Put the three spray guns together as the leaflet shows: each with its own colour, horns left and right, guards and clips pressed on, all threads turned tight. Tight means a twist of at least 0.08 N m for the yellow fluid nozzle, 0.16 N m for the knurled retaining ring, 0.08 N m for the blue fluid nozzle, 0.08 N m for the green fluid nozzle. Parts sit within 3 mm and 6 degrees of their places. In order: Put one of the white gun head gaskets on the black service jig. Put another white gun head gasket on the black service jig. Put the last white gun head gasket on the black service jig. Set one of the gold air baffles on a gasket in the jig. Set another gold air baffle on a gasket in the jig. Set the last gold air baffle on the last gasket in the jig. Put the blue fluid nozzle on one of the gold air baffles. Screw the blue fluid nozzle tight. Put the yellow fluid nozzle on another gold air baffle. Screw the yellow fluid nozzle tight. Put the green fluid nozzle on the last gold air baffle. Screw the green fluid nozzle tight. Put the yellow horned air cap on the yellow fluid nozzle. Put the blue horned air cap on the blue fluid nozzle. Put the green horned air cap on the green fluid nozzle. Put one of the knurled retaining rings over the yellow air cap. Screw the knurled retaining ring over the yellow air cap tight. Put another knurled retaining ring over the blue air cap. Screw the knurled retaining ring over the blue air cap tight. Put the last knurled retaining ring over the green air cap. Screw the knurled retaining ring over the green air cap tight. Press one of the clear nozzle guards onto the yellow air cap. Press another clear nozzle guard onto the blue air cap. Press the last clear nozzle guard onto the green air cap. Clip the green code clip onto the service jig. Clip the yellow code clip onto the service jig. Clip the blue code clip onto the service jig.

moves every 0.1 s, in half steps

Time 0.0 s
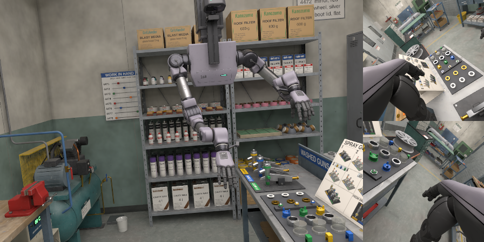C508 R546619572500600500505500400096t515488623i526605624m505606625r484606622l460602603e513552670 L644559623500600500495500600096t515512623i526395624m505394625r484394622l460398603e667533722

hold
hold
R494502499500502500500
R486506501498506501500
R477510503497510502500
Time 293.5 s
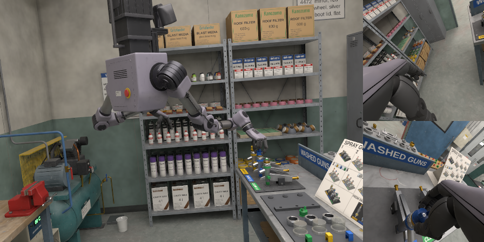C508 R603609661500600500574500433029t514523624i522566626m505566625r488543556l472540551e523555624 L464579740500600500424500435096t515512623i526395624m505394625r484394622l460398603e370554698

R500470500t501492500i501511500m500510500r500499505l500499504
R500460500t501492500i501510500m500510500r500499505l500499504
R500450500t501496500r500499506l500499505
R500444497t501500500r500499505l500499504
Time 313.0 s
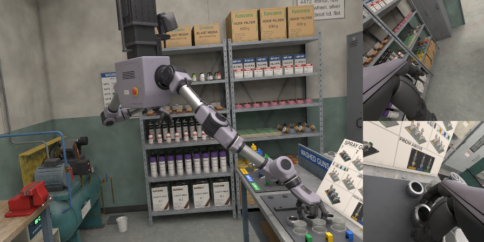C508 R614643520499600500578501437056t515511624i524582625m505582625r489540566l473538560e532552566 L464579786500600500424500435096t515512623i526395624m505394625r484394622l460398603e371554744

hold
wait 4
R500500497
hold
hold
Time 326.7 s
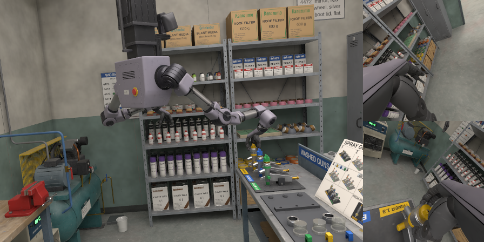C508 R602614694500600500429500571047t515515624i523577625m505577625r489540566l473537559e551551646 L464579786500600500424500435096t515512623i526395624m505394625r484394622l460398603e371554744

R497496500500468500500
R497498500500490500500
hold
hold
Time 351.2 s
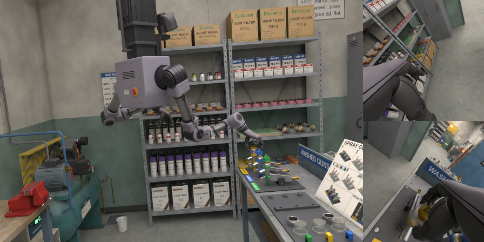C508 R602614695499600500600501506047t515515624i523577625m505578625r489540561l473539555e511573649 L464579786500600500424500435096t515512623i526395624m505394625r484394622l460398603e371553744

R500500500500402500500t500501500r500499505l500499504
R500500500500400500500r500500504l500499504
R500500500503400500500m500499500
R500500500501402502500
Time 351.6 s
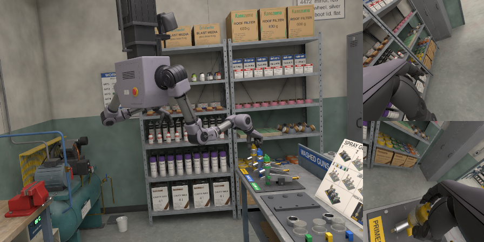C508 R602614694500600499570500571047t515516624i523577625m505578625r489540566l473538559e516576637 L464579786500600500424500435096t515512623i526395624m505394625r484394622l460398603e371553744

R500500500501400502500
R500498500501400502500
R499498498502400503500
R500500500501410504500
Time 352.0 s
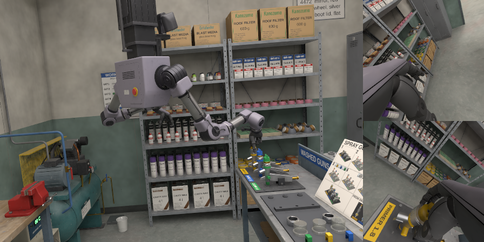C508 R602614694501600499503501600046t515516624i523577625m505577625r489540566l473538559e532571631 L464579786500600500424500435096t515512623i526395624m505394625r484394622l460398603e371553744

R500498500501444502500
R500498500501480502500
hold
hold
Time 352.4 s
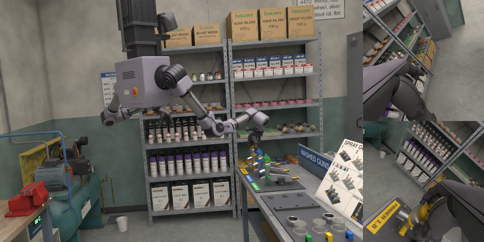C508 R602614694500600500486500599046t515516624i523577625m505577625r489540566l473538559e538567633 L464579786500600500424500435096t515512623i526395624m505394625r484394622l460398603e371554744

R501500502t500502500i500498500m500499500
R500500503500504500500t500505500i500495500m500495500
R498500501500506500500
R500500500501512502500t500499500i500495500m500495500
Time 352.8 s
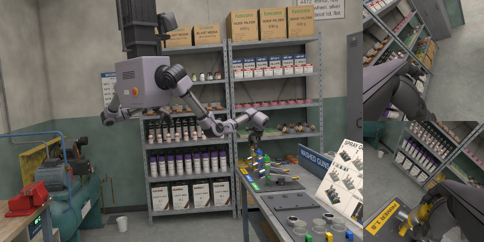C508 R602614695500600500489500599041t514517624i523574626m505574625r489540566l473538559e537567632 L464579786500600500424500435096t515512623i526395624m505394625r484394622l460398603e371554744

R501500502498546501500t501500500i500499500m500501500
R500502500498582501500t501513498i500495499m500495499r500500499l500500499
R497502500500600500500t502526495i499489498m500490497r500500497l500500497
R500500500500602497500t503533491i499485496m500486495
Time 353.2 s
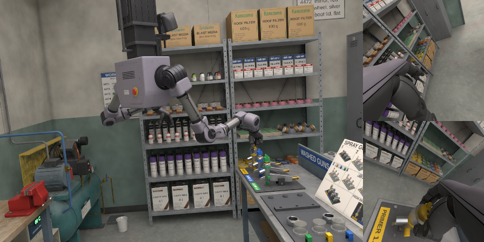C508 R602614694499600500547501588038t514520624i523573625m505572625r489540564l473538557e526573631 L464579786500600500424500435096t515512623i526395624m505394625r484394622l460398603e371554744

R501500502500602497500t504530491i499484496m500486495r500500497
R501500502499602498500t504532491i499482496m500484495r500500497l500500498
R501500502499590498500l500500498
R501500502499576498500r500500497l500500498
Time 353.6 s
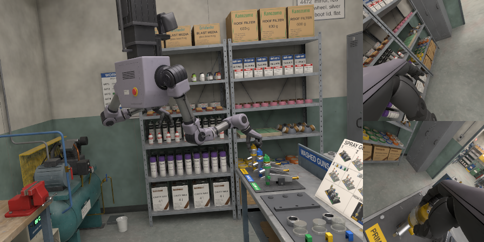C508 R602614695499600500593500537037t513519624i523572626m505572625r489540561l473538555e513576641 L464579786500600500424500435096t515512623i526395624m505394625r484394622l460398603e371554744

R501500502499562498500t505532490i499484496m500485495l500501498
R500500500499556498500r500501497l500501498
R500500500500554500500
R502500499500554500500t506532490r500501498l500501498
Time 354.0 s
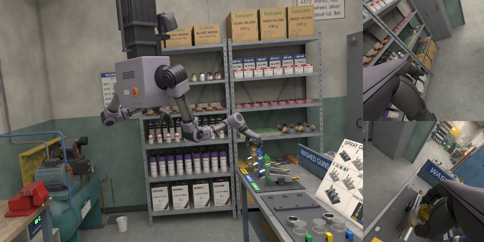C508 R602614695500600501600500495037t511520624i523572625m505572625r488541558l473539553e511574648 L464579786500600500424500435096t515512623i526395624m505394625r484394622l460398603e371554744

R502500499499552498500
R502500499499548498500t509532490r500501499
R502500499500538500500
R500500500500498500500t512533490m500484494r500501499l500501499
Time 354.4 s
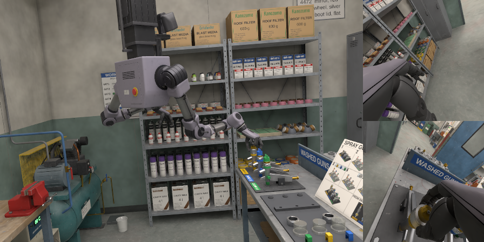C508 R602614695500600500595500468037t508520624i523571625m505572625r488542556l472540551e513571654 L464579786500600500424500435096t515512623i526395624m505394625r484394622l460398603e371554744

R500500500
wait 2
Rt511533490
Rt511530491i499486496m500486495
Rt505514498i499493499m500494498
R501498502t499500500i500501500m500500501
Rm500501500
Rt501500500i500501500
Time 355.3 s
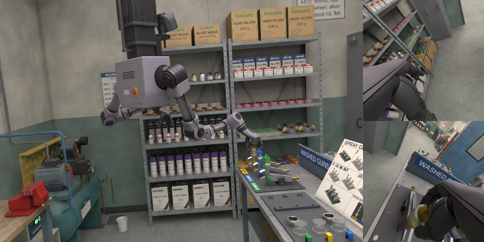C508 R602614694500600500597500475041t510517624i523573626m505573626r488543556l472541550e512571653 L464579786500600500424500435096t515512623i526395624m505394625r484394622l460398603e371554744

R500498503t501500500i500501500m500501499
R501496502t501499500i500502500m500502500
R500486500t502495500i500505500m500505500r500499502l500499501
R500476500t504492500i501508500m500508500r500499505l501498505
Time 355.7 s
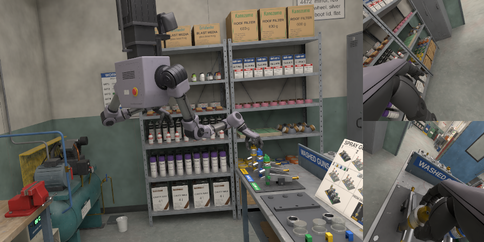C508 R602613695500600500597500474045t511515624i523576626m505576625r488542556l472540551e512571653 L464579786500600500424500435096t515512623i526395624m505394625r484394622l460398603e371554744

R500464500t504494500r500499505l501498506
R500450500t502498500r500499506l501498506
R500438500t501501500r500499505l500499504
R500434500498500501500r500499504
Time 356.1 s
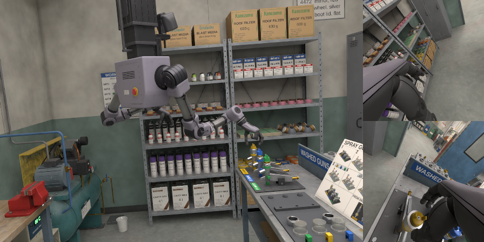C508 R602602695501600501597500474057t515510624i524582626m505582625r489541563l473538558e512570655 L464579786500600500424500435096t515512623i526395624m505394625r484394622l460398603e371553744

R500452500l500500502
R500480500r500500501
Rr500500501
hold
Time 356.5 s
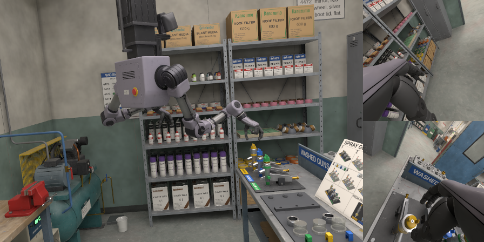C508 R602596694500600500597500474056t515511624i524582626m505582625r489540566l473538560e513569656 L464579786500600500424500435096t515512623i526395624m505394625r484394622l460398603e371554744

hold
R501494502e500492500 L500492500e500494500
R500478500e500478500 L500478500e500478500
R500464500e500464500 L500464500e500464500
R500458500e500458500 L500458500e500458500
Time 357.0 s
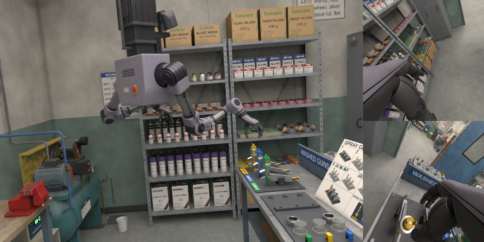C508 R602591695500600500597500474056t515511624i524582626m505582625r489540566l473538560e514565657 L464574786500600500424500435096t515512623i526395624m505394625r484394622l460398603e371549744

R500464500e499462498 L500464500e500464497
R500476500e499474498 L500476500e500476497
hold
hold
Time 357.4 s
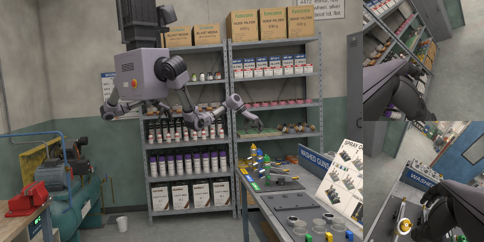C508 R602586695500600500597500474056t515511624i524582626m505582625r489540566l473538560e513559656 L464569786500600500424500435096t515512623i526395624m505394625r484394622l460398603e371544744

hold
hold
R500504477500504500500
R499508447500506500500
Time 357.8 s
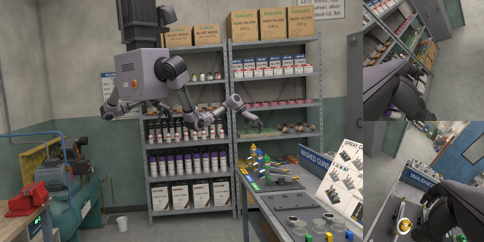C508 R602587693500600500596500473056t515511624i524582626m505582625r489540566l473538560e513560655 L464569786500600500424500435096t515512623i526395624m505394625r484394622l460398603e371544744

R499512417500506500500
R495516400500506500500
R494518393500508500500
R495518390500508500500
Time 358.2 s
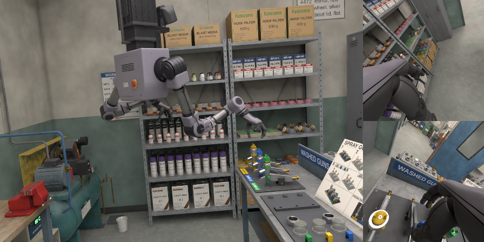C508 R602590672500600500595500468056t515511624i524582626m505582625r489540566l473538560e512567639 L464569786500600500424500435096t515512623i526395624m505394625r484394622l460398603e371544744

R496516391500506500500
R497516393500506500500
R496516388498508501500
R496516388498508501500
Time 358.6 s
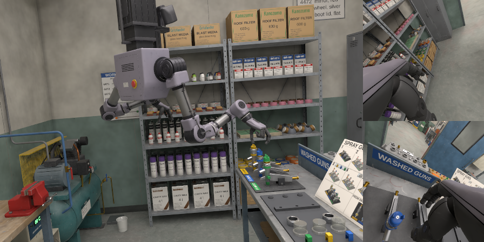C508 R601593648500600500593500463056t515511624i524582626m505582625r489540566l473538560e512569614 L464569786500600500424500435096t515512623i526395624m505394625r484394622l460398603e371543744

R497518393500506500500
R496520394500506500500
R496524394500508500500
R496526394500508500500
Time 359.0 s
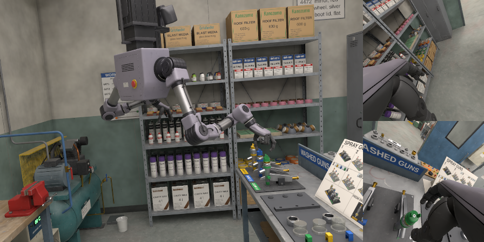C508 R600598625500600500591500459056t515511624i524582626m505582625r489540566l473538560e513563584 L464569786500600500424500435096t515512623i526395624m505394625r484394622l460398603e371543744

R496528394500508500500
R496528398500506500500
R497528403500506500500
R496530401500508500500
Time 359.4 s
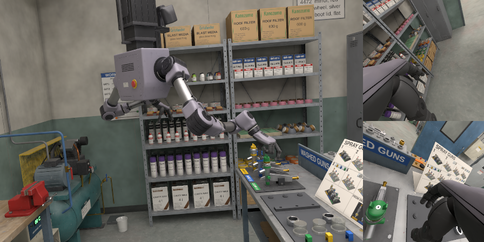C508 R600604602500600500589500454056t515511624i524582626m505582625r489540566l473538560e516545559 L464569786500600500424500435096t515512623i526395624m505394625r484394622l460398603e371543744

R496532398500508500500
R496532398500506500500
R497532396500506500500
R496532394500508500500
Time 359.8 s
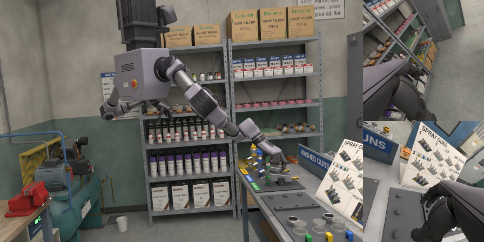C508 R599611580500600501586500449056t515511624i524582626m505582625r489540566l473538560e521524545 L464569786500600500424500435096t515512623i526395624m505394625r484394622l460398603e371544744

R496532391500508500500
R497530396500506500500
R496530394497506500500
R494528395497508500500
